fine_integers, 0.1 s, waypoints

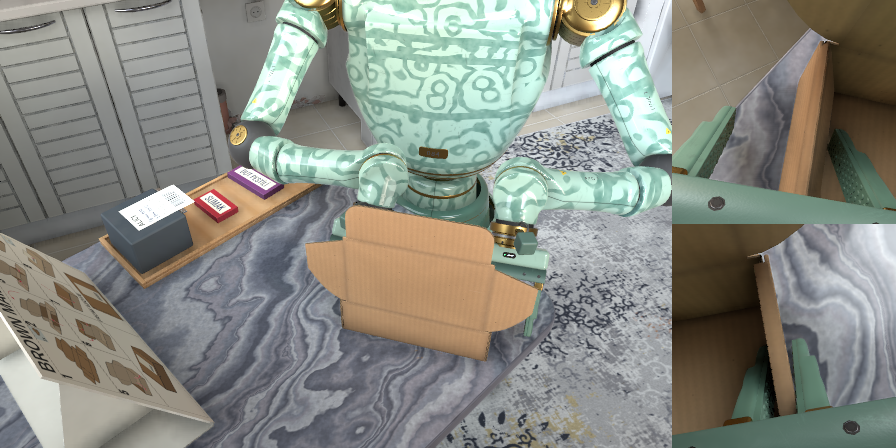R 551 -68 22, 56 -11 -82, -4 -99 11, 15. L 560 165 30, 60 -1 -80, -4 -100 -2, 77. Base. Camera 1196 124 752, -72 -24 -65, -28 96 -5
55060,-6797,2186,28937,-170,8823,1513,55966,16496,3019,-29738,716,-9969,7726,0,0,0

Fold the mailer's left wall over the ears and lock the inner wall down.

55089,-7054,1380,28874,-116,9084,1277,56076,16111,2019,-29030,1039,-10016,3454,-13,2,0
